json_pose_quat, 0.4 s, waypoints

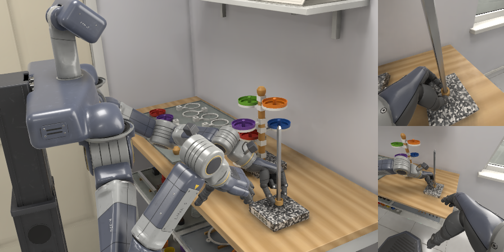R 322 -292 1072, -13 48 -87, 99 12 -8, 96, tips 15 -12 123, 21 106 124, 4 106 125, -13 107 122, -28 104 102. L 568 -134 917, 4 -47 -88, -100 -8 0, 10, tips 15 -28 124, 15 -62 125, 7 -44 66, -10 -42 58, -21 -41 53. Base. Camera -11 -1150 1631, 27 89 -37, 94 -32 -7
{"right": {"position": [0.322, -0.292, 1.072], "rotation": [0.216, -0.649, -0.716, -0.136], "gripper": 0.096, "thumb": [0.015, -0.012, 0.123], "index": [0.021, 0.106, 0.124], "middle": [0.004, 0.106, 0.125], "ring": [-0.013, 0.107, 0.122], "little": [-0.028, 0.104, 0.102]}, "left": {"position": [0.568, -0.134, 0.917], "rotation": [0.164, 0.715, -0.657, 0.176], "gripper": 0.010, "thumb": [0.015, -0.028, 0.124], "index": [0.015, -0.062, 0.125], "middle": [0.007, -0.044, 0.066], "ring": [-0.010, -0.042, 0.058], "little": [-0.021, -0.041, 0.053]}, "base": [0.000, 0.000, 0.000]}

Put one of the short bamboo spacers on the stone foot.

{"right": {"position": [0.321, -0.292, 1.072]}, "left": {"position": [0.568, -0.134, 0.901], "rotation": [0.164, 0.715, -0.656, 0.176], "gripper": 0.000, "thumb": [0.017, -0.037, 0.122], "index": [0.016, -0.056, 0.123], "little": [-0.022, -0.041, 0.054]}}
